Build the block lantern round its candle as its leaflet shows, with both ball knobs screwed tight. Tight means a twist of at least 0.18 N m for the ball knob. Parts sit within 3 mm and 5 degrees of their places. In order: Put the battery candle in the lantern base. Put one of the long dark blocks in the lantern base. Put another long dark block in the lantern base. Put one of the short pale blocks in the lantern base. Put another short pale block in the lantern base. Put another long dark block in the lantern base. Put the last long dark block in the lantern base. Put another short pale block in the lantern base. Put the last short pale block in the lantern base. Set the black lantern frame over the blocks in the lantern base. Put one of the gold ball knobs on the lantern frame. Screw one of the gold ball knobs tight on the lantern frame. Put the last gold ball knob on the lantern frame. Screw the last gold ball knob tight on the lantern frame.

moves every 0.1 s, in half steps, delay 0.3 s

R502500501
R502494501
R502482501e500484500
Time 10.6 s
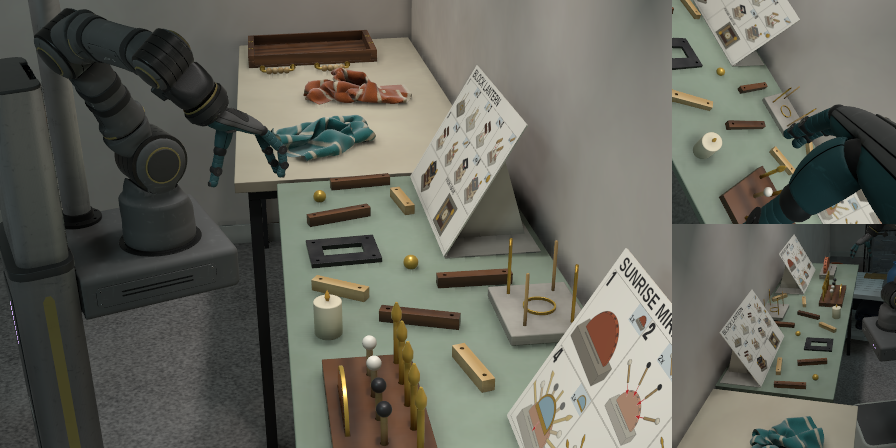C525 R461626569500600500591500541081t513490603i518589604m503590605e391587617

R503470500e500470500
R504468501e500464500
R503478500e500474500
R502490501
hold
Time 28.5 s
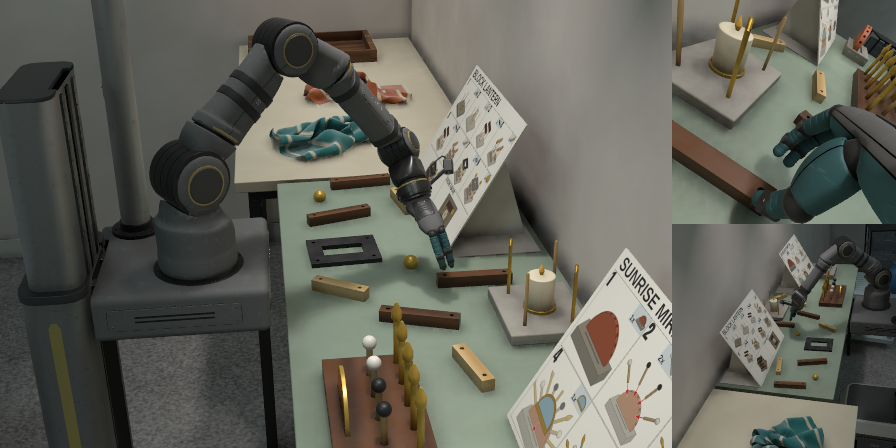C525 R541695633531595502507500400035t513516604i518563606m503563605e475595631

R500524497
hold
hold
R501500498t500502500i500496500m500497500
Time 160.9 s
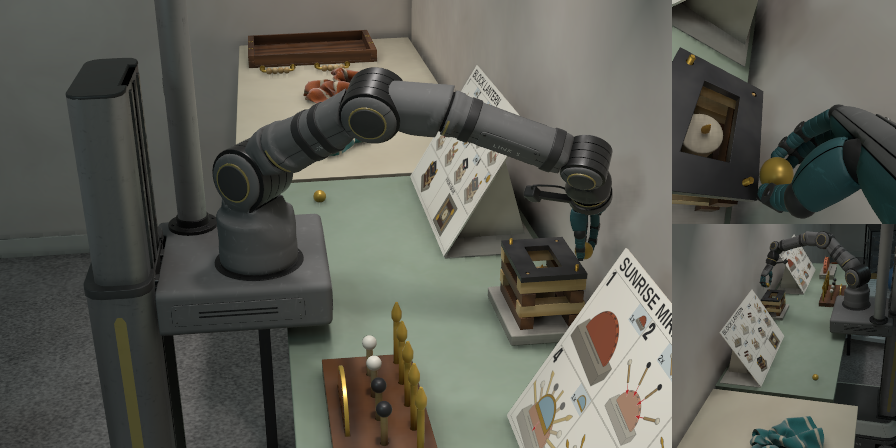C525 R591670589500600500543500590021t511523604i517556605m503557605e508604579

R488520498
R496518499t503519494
R497516500
R500510500
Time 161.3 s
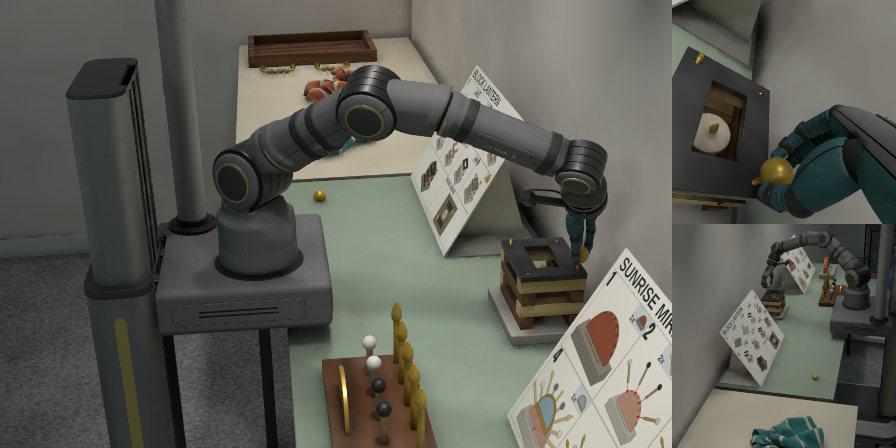C525 R589672589500600500543500590021t511523604i517556605m503557605e507603579

hold
hold
hold
hold
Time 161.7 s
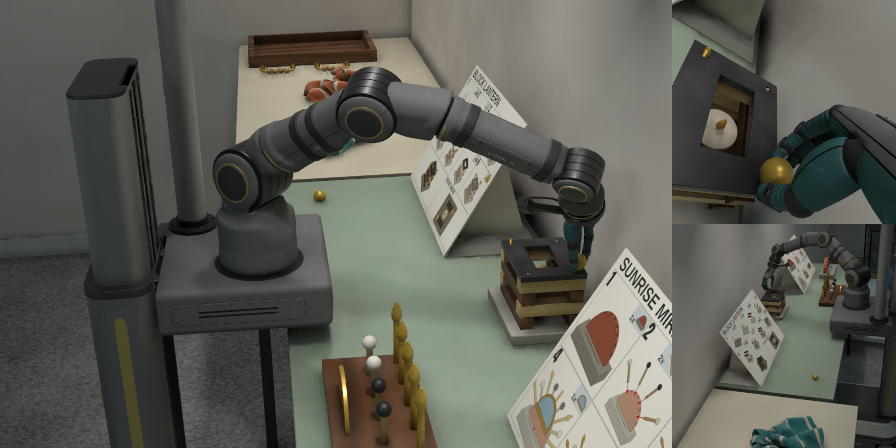C525 R589674589500600500543500590021t512522604i517556605m503556605e507604578

Rt501515496i500491497m501494498
Rt500505499i500497499m500498499
Rt500499500i500501500m500501500
Rt500499500i500501500
Rt500499500i500502500m500502500
Rt500498500i500502500m500503500
Rt500495500i500505500m500506500
Rt501495500i500504500
Rt501497500m500503500
hold
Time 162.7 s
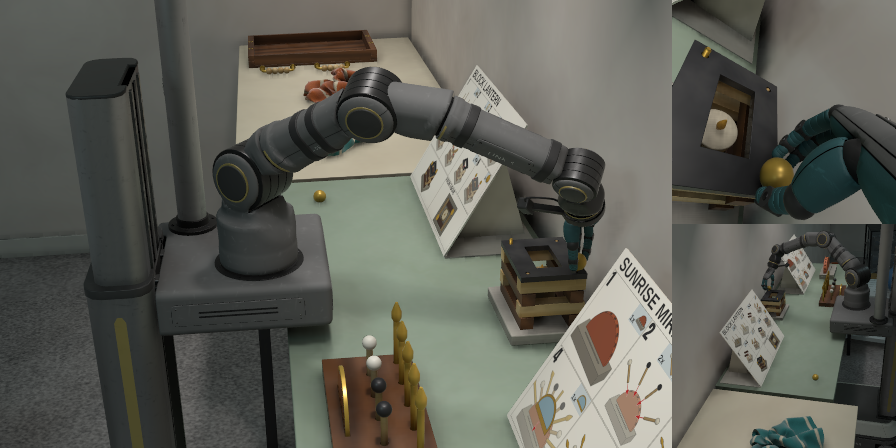C525 R589674589500600500543500590028t512519604i518559605m503560605e507604578

Rm501500500
R502498501492500504500
R503496503482500509500
R505496507467500515500
R505496509458500520500
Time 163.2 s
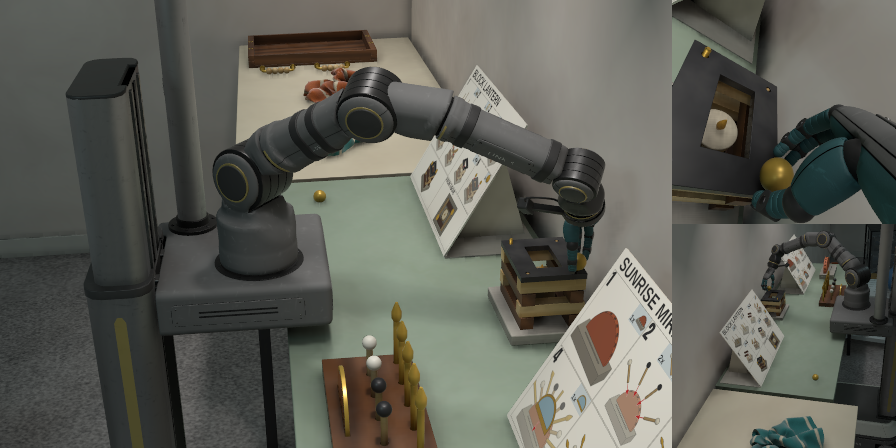C525 R589674589500600500543500590035t513515604i518563605m503564605e507604578

R505494509458500520500
R504494508466500516500t500503500i500498500m500497500
R502496504478500511500t500508500i500492500m500491500
Rt500504500i500496500m500496500
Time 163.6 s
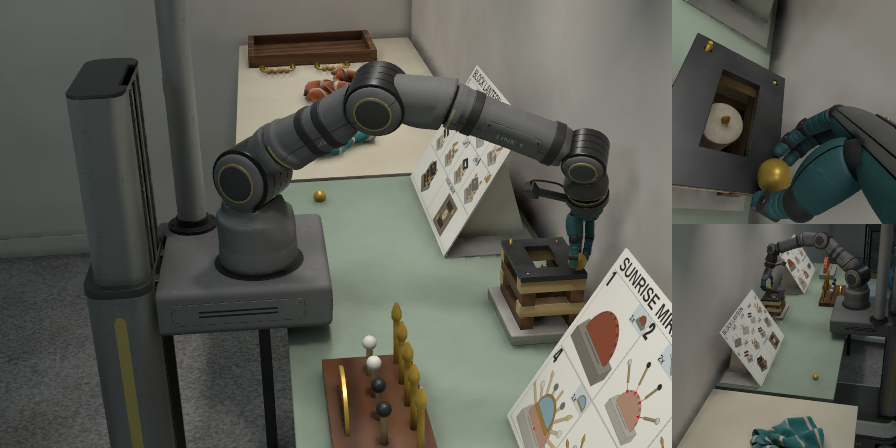C525 R589674590491598481542521588036t513515604i518563605m504564605e510603584

Rt500506499i500497500m500498499
Rt501512497i500494498m500498498
Rt502519494i500489497m500495498
R502500501500504500500
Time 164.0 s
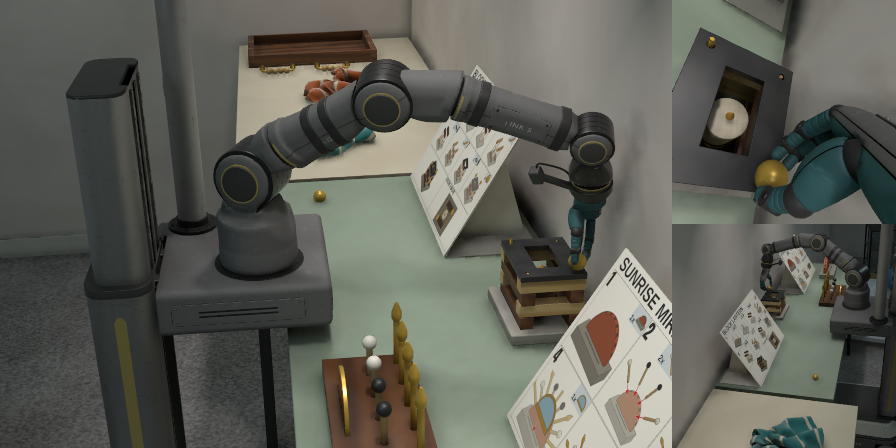C525 R590673590485594469540534585026t513520605i518558605m504558606e513604590

R503500503500520500500t502518494i499490497m500494498
R504500501500544500500i499490497m500495499
R506500499500576500500
R507500498500602500500t502518494
R508500496500618500500
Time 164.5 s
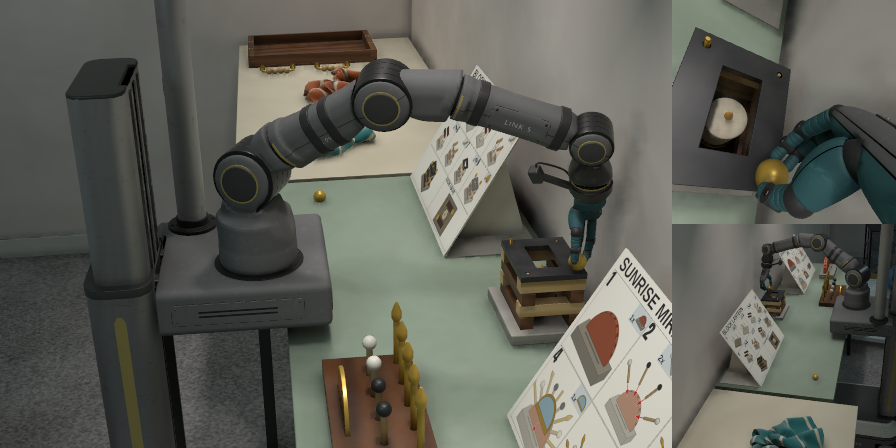C525 R590673590484594469543534583021t513523604i518556604m504556604e513604590

R508500496500624500500
R507500495500626500500
R505500494498626499500
R504500493498626499500
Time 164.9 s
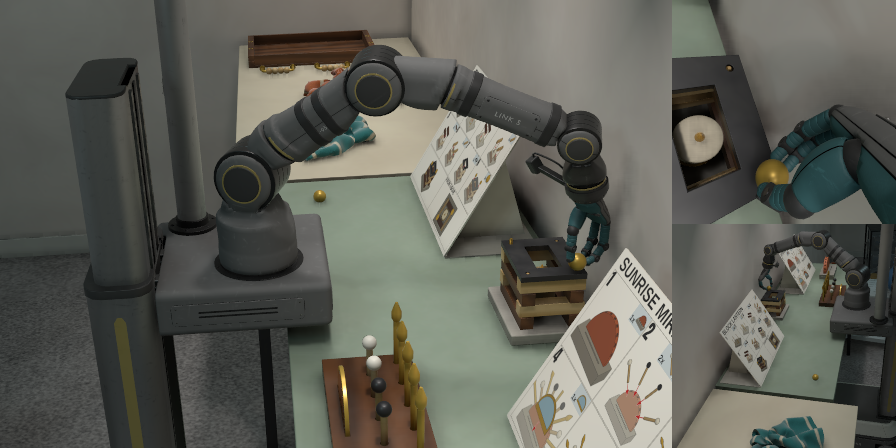C525 R590673590470594482579535551021t513523604i518556604m503556604e510599593

R504500493498626499500
R501500493498626499500
R501500493498622499500
R499500494500604500500
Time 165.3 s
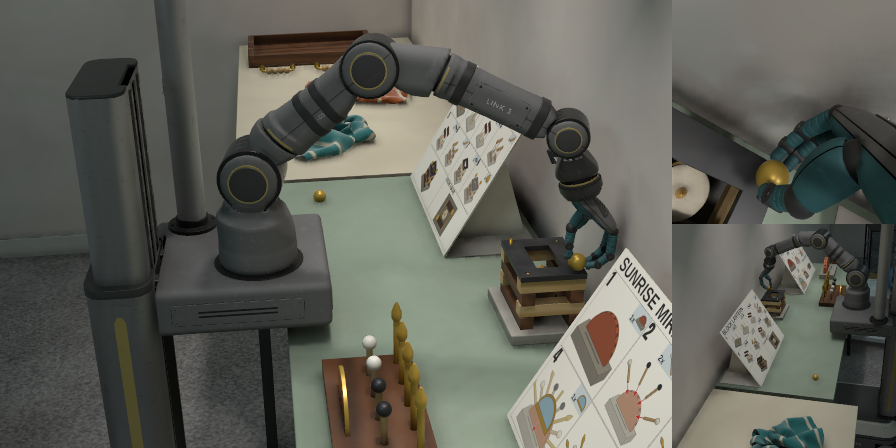C525 R590673589466594509590535475021t512523604i518555604m503556605e509596602

R499500494500582500500
R500500497500550500500
hold
hold
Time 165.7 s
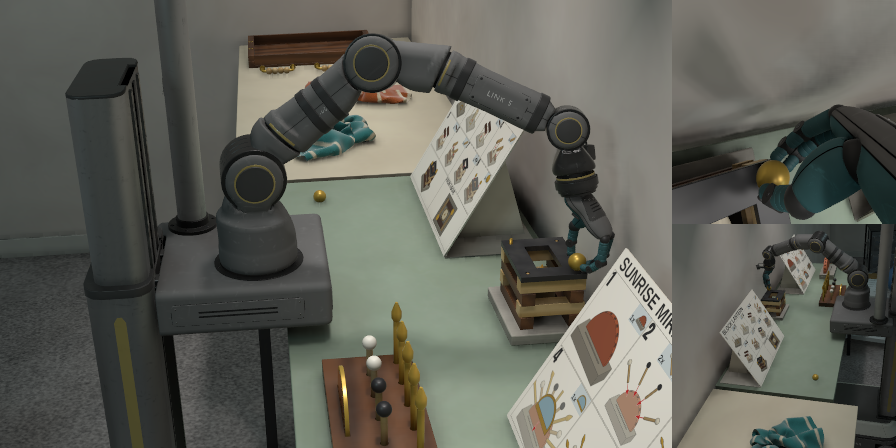C525 R591673589478594527559534427021t511523604i518555604m503557605e510597610

hold
Rt505518495m500494498
Rt504514496i499493498m500495498
Rt501505499i500498499m500498499
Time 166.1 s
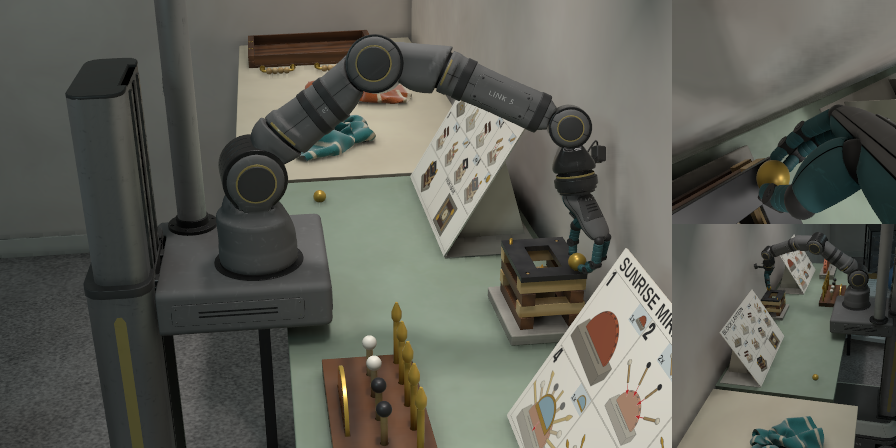C525 R591673589485594531542534416021t511523604i518555604m503557605e511598612

Rt500499500i500501500m500501500
Rt500499500i500501500m500502500
Rt500499500i500502500m500502500
Rt500498500i500502500m500502500
Rt501495499i500505500m501505500
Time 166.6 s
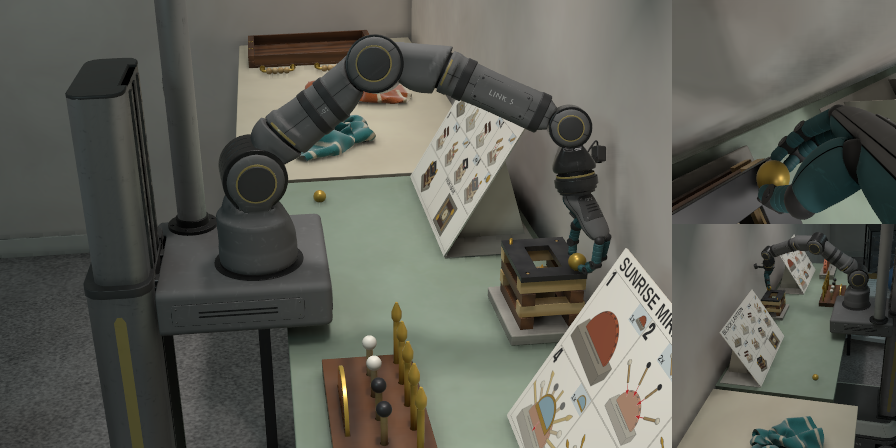C525 R591673589485594531542534416023t511521604i518556604m503558605e511598612

Rt501495500
Rt501496501i500503501m500502501
Rt501498501i500502501
R501500498500496500500
R500500500500478500500
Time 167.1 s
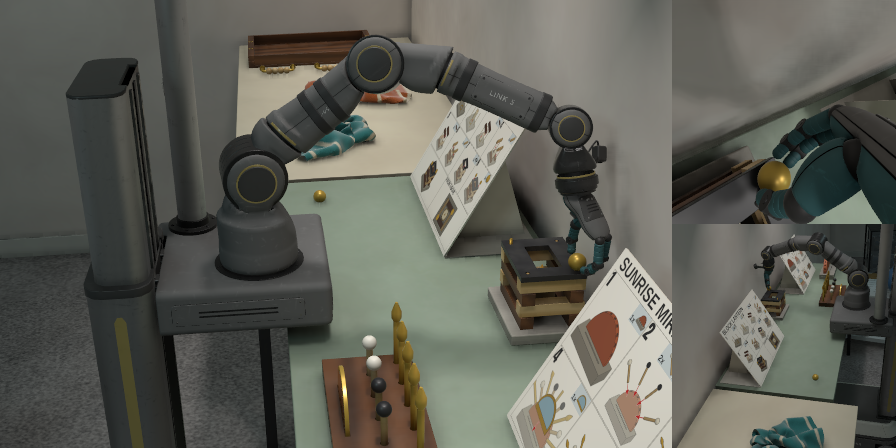C525 R591673589485594531542534416032t511517604i518561604m504563605e511598612

R502498501500454500500
R502498504500420500500
R503496505500394500500
R502496507500378500500
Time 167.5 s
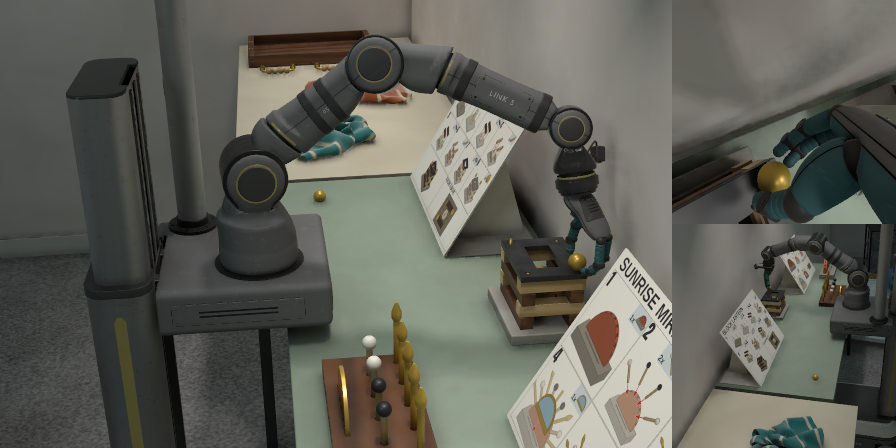C525 R591673589483594530548534419035t512515604i518563605m503563606e511598612

R502498507500372500500
R499498507501370498500
R498498506501368498500
R495498506501368498500
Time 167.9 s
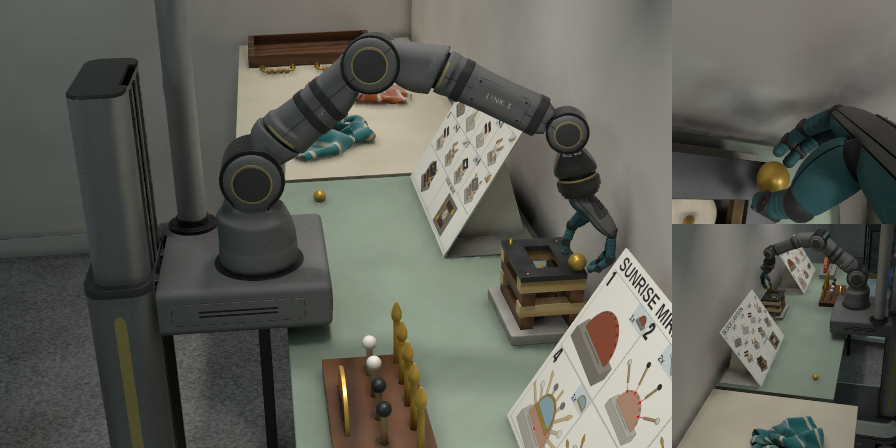C525 R591673589468594514585535461035t512515604i518563605m503563606e509596606

R495498506500368500500
R495500503500370500500
R495500503500370500500
R492502501502370501500
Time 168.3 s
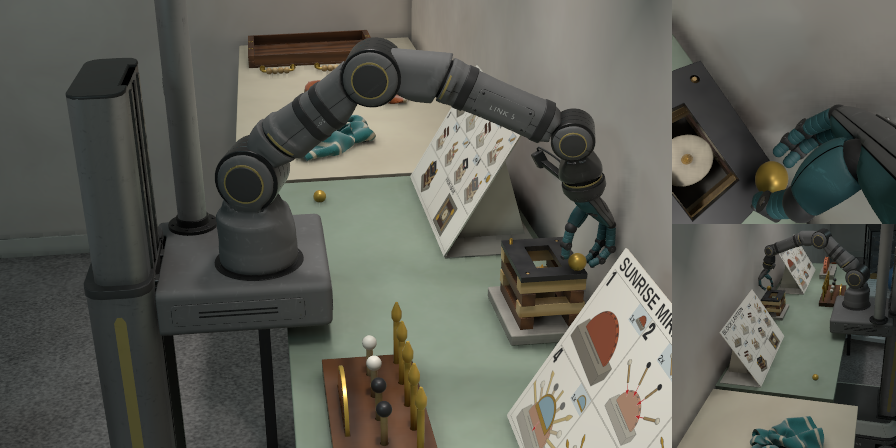C525 R590673590468594488588534533035t512515604i518563605m503563606e509597596

R492502501502372501500
R493502499502390501500
R494502498501416498500
R496502499500450500500
